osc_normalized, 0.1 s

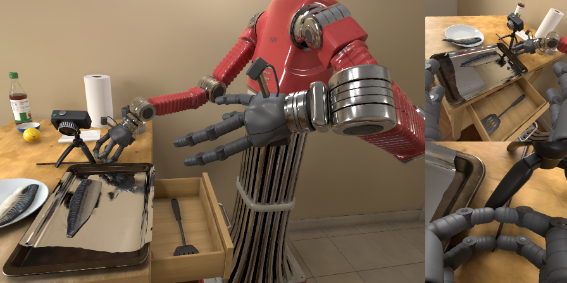R 683 61 158, 65 25 -72, 36 -93 0, 0, tips 18 -8 130, 18 6 130, -18 8 130, -18 -8 131. L 393 521 450, 68 -63 -37, -58 -78 25, 126, tips 18 74 147, 18 -74 147, -18 -74 147, -18 74 147. Camera 483 948 610, -21 -90 -39, -98 20 7

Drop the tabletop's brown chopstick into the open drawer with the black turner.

[-0.038, -0.006, 0.005, 0.000, 0.000, 0.007, 1.00, 0.000, 0.000, 0.000, 0.000, 0.000, 0.000, 0.000, 0.000, 0.000, 0.000, 0.000, 0.000, 0.030, -0.059, -0.034, 0.035, 0.023, 0.000, -0.97, 0.000, -0.022, 0.000, 0.000, 0.022, 0.000, 0.000, 0.022, 0.000, 0.000, -0.022, 0.000]
